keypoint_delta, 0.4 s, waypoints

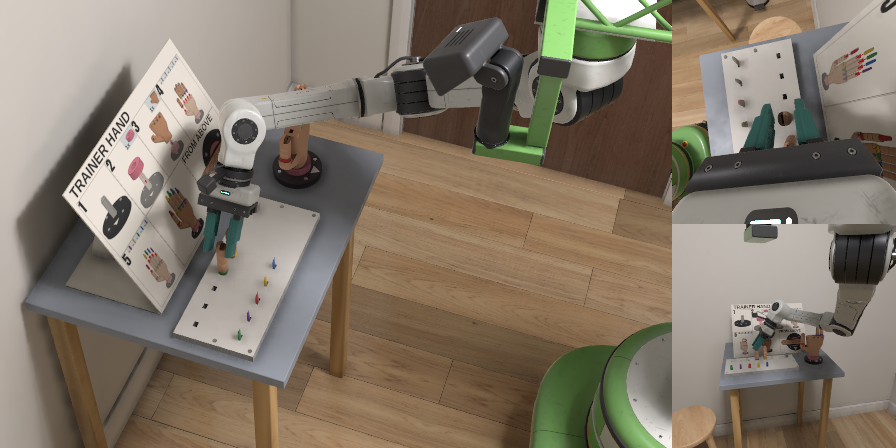R -167 1549 1263, -18 83 -53, -95 0 32, 30. Base. Camera 1641, 2 76 65, 100 -3 0

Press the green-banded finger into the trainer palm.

R501501500480499507520499493 B500500500
